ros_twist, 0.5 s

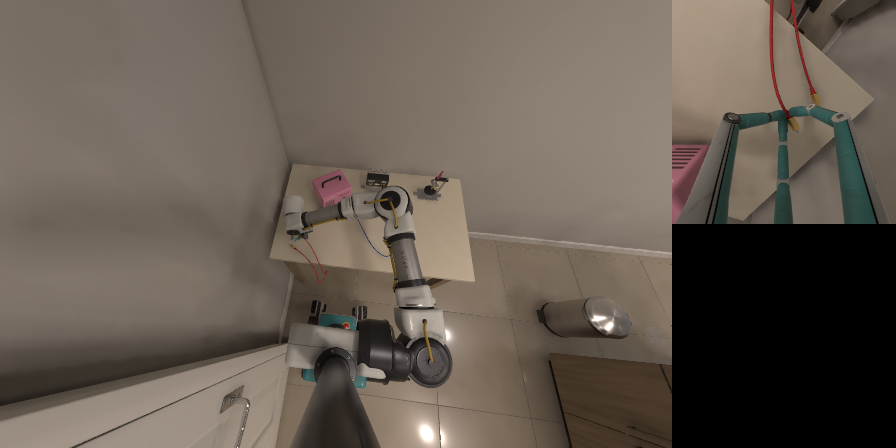R 460 222 64, 3 4 -100, -9 100 4, 3, tips 0 -2 198, 12 8 199, -6 1 199. Camera 61 8 1076, 43 5 -90, 11 -99 0

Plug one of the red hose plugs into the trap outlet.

twist: {linear: {x: 0.084, y: -0.159, z: 0.064}, angular: {x: 0.50, y: -0.55, z: -0.51}}
gripper: {position: 0.015}
thumb: {thumb_x: 0.000, thumb_y: 0.000, thumb_z: 0.000}
index: {index_x: 0.000, index_y: 0.000, index_z: 0.000}
middle: {middle_x: 0.000, middle_y: 0.000, middle_z: 0.000}
